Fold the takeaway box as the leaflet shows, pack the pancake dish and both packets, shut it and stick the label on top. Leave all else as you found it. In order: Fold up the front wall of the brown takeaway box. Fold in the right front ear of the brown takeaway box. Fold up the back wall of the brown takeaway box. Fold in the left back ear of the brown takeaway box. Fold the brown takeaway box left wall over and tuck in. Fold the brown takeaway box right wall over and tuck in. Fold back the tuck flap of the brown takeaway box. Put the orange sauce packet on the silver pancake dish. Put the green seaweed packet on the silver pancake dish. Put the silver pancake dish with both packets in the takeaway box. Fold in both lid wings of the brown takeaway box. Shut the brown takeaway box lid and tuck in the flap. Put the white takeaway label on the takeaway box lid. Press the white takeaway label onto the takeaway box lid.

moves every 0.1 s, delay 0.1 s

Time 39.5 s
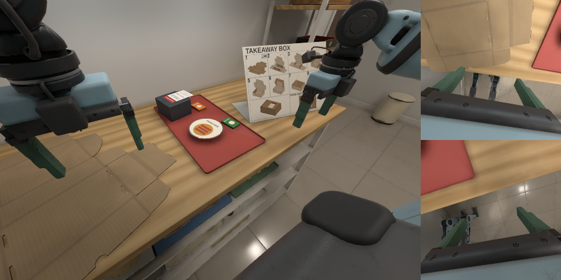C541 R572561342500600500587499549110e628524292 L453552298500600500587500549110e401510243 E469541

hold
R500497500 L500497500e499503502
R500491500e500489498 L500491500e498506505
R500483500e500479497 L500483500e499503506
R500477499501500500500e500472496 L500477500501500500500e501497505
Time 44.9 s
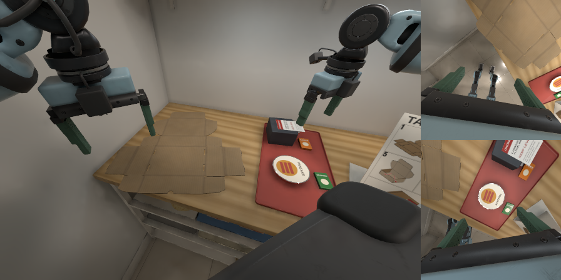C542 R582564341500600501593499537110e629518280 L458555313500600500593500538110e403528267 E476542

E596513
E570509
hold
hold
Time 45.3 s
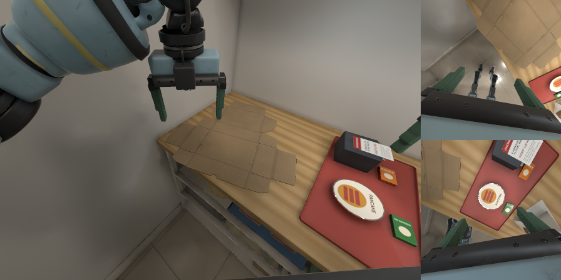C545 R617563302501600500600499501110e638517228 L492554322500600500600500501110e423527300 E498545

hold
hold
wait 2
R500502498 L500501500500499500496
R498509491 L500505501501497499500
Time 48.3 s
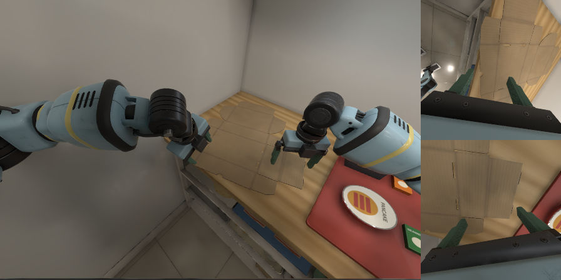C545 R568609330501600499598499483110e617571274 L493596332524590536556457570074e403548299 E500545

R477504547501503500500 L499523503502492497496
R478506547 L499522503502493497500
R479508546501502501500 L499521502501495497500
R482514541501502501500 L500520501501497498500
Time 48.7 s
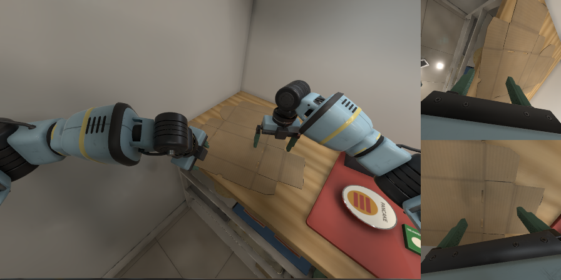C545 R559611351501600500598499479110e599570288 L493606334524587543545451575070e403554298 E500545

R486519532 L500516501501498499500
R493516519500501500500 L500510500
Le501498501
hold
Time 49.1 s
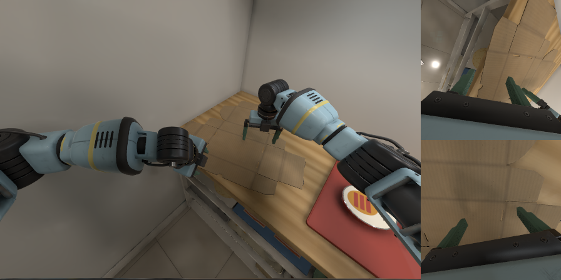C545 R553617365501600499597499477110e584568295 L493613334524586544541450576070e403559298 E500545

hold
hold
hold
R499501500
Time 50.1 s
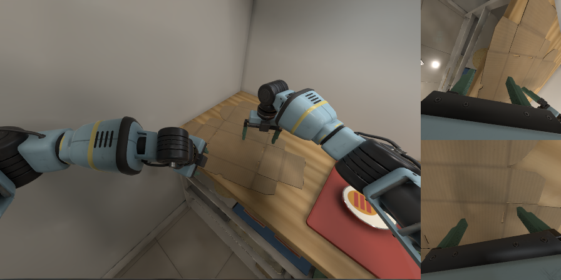C545 R553617365500600500597500477110e584568295 L492613334524586544541450576070e403558298 E500545

R502515499
R502522499
R502524500
R502521500e501505496
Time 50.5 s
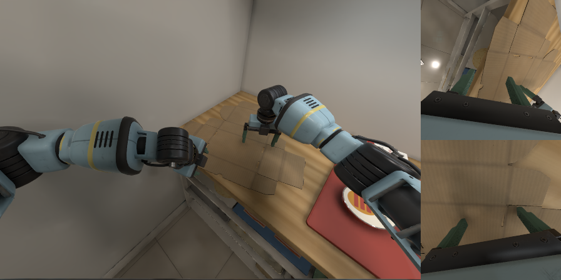C545 R554623365500600500597500477110e584571294 L492613334524586544541450576070e403558298 E500545

R502519500
R501521493
R500522480
R498522467498499501500
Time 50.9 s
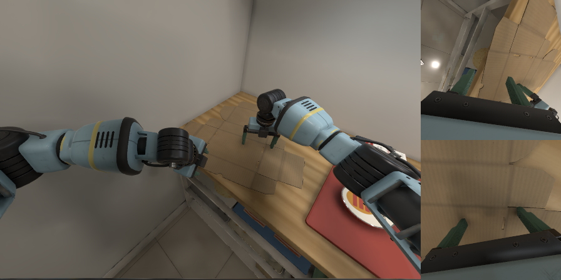C545 R554625366500600502597500477109e585571295 L493613334524586544541450576070e403558299 E500545

R498522461
R499522467497499501500
R500522479
R500522488
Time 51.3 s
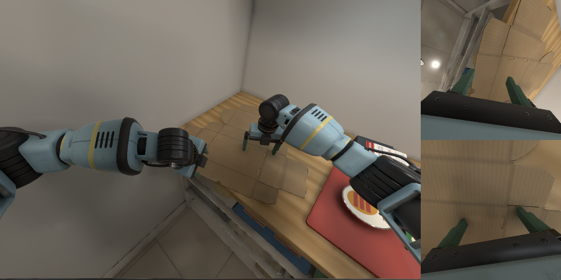C545 R553624355501600503598500478109e594576290 L493613334524586544541450576070e403558298 E500545

hold
hold
R500521493 L501517503
R501521494 L501534505
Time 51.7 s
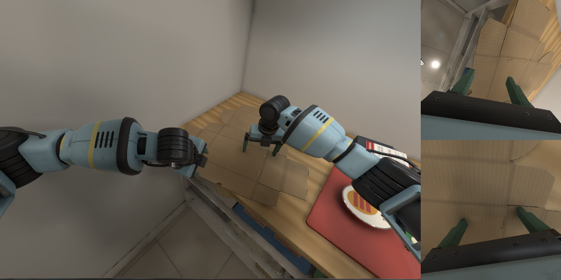C545 R553624354501600503598500478109e594576289 L493614334524586544541449576070e403558298 E500545

R501520496 L501534506
R501520497 L503520508
L503501507
L503486507
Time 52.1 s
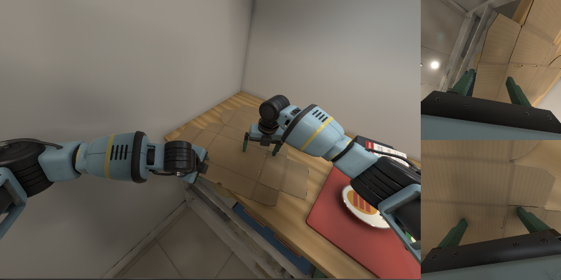C545 R553625355501600502598500479109e593576290 L493625337524586544541450576070e405565298 E500545

L504478509
L506478512
L510475518
L513474524500500500500
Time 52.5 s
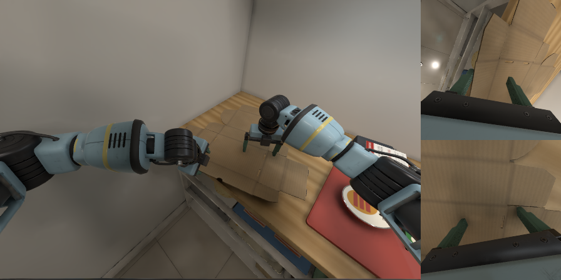C545 R553625355501600501597500478109e594576290 L495617339524587543542451576072e406561299 E500545

L515479528496500502500
L515487530491500504488
L516496531488500506500
L516504530486500507481
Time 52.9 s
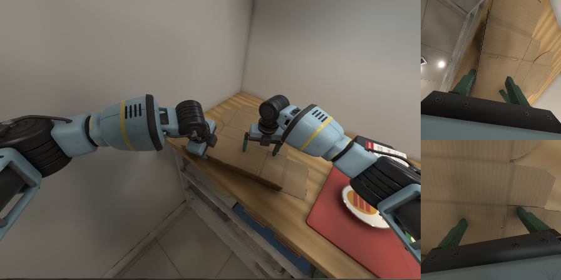C545 R553625355501600501597500477109e593576290 L500610350519592535544460580061e415555303 E500545

L513512526486500507500
L509511520486500507520
L503492510484500508500
L497469503482500509531
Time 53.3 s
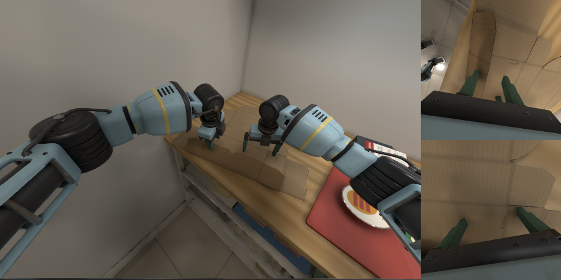C545 R553625355501600501597500477109e593576290 L505612358508599514547484587058e435554305 E500545

L488464494484500508500
L476474484488500506509
L465487479493500504500
L460496476
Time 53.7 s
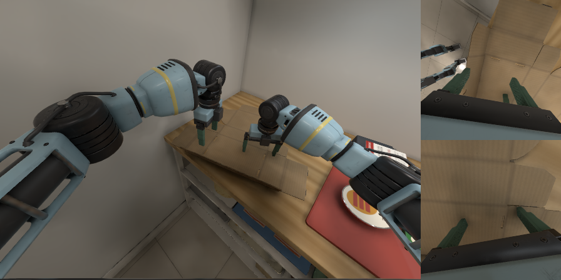C545 R553625355500600501597500477109e593576290 L497600353497600494548507588088e443547305 E500545

L458502473
L456505470
L455506469
L455507469
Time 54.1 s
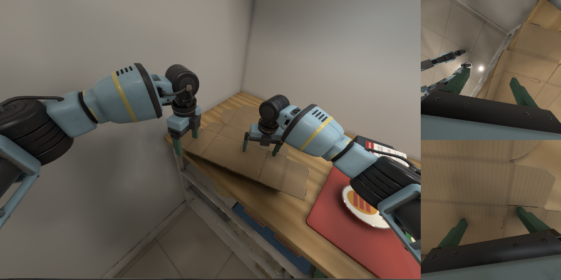C545 R553625355500600501597500477109e593576290 L478600341496600493548508587088e419548304 E500545

L465517474501500500500
L483534483504500498500
L499544497505500497500e487519492
L508542513507500496500e500517498
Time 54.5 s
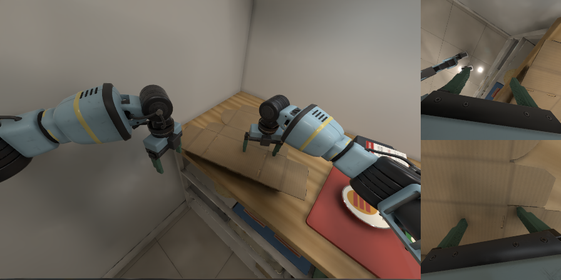C545 R553625355500600501597500477109e593576290 L466610332498600497548503588088e399552298 E500545

L512533527508500496500
L513523537508500495500
L517515542506500497503
L526507538
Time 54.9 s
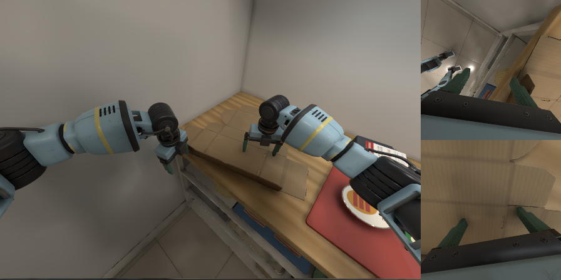C545 R553625355501600501597500477109e593576290 L471622343505600508548490587088e402559298 E500545

L535502526498500501500
L541500511494500503500
L541499498493500504492
L536499489495500503500
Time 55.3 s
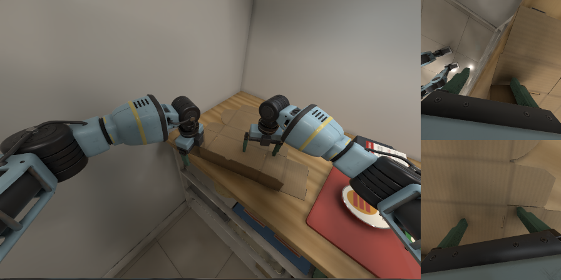C545 R553625355501600501597500477109e593576290 L486623351502600504548495588090e420560303 E500545

L528498487497500502471
L519497491
L513497496499500500465
L511497498
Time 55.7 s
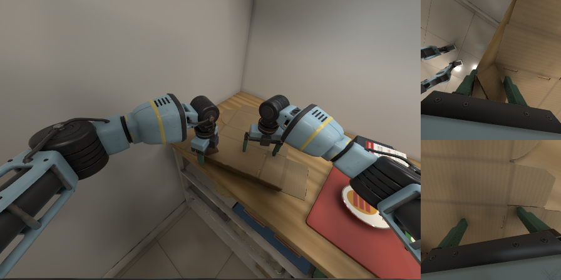C545 R553625355501600501597500477109e593576290 L497621346500600500548500588052e432559305 E500545

L511502498500500500490
L511511498500500500490
L509518498500500500472
L504520500
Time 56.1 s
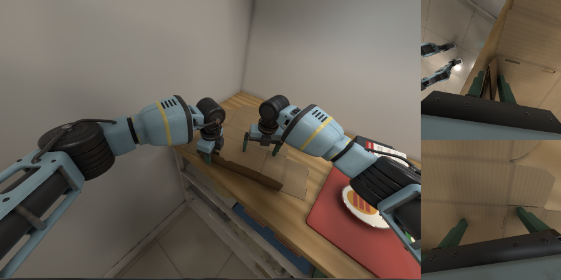C545 R553625355500600501597500477109e593576290 L501623344500600500548500588024e435560305 E500545

L501516501
hold
hold
R501505497 L499506499498500501496
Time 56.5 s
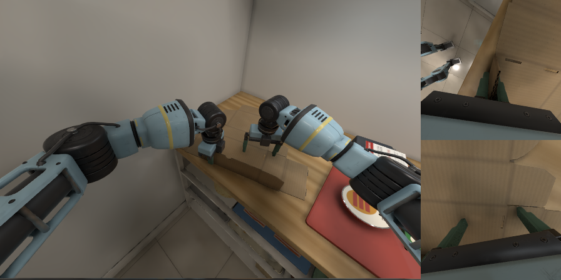C545 R553625355501600502597500478109e593576290 L502625345501600502548498588011e436562305 E500545

R502491498498498501500 L500500498
R503484503499495500500 L503498493498496501500
R503482508501492500500 L506497486499491501500
R502491506500489500500 L509499482500488500500
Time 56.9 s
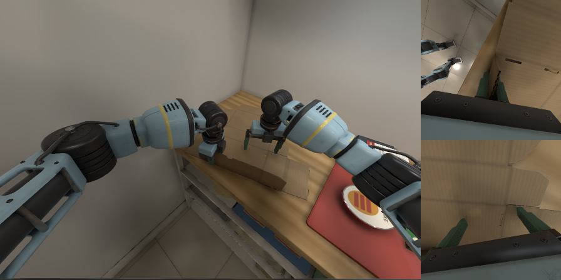C545 R553620355500600500598500482110e593574289 L503624342500600500544500590010e435561303 E500545

R502498504500488500500 L510501482500487500500
R501501503500488500500 L511501482499487500500
R501502502500488500500 L511501482498487500500
R500502501500488500500 L512501482499487500500
